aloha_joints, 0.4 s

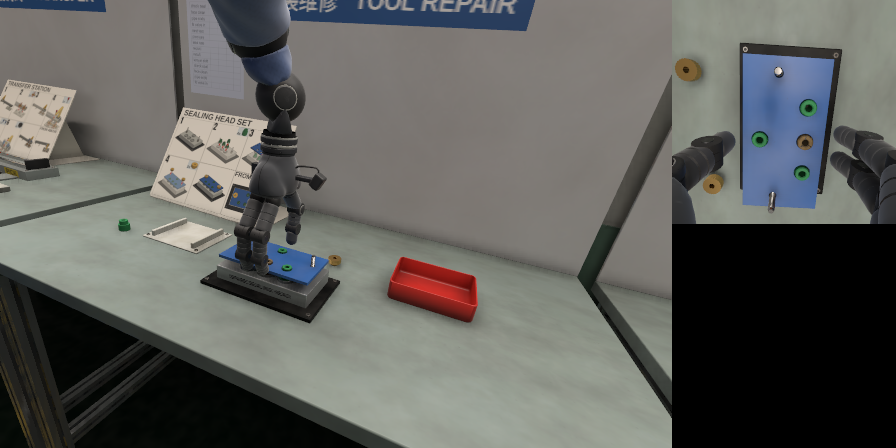R joints 2 123 -8 120 -68 24 -49, 508 -631 79, 0 0 -100, -99 17 -1, 105, tips 0 -64 176, 15 63 178, -15 63 178. Torso joints 517. Base. Camera 9 -823 351, 92 15 -37, 21 -97 11
[0.035, 2.142, -0.145, 2.091, -1.181, 0.427, -0.848, 0.69, 0.000, -0.064, 0.176, 0.015, 0.063, 0.178, -0.015, 0.063, 0.178, 0.517, 0.000, 0.000, 0.000]

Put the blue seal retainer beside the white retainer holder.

[0.019, 2.129, -0.149, 2.096, -1.173, 0.410, -0.843, 0.69, 0.000, -0.065, 0.176, 0.015, 0.062, 0.178, -0.015, 0.063, 0.178, 0.517, 0.000, 0.000, 0.000]
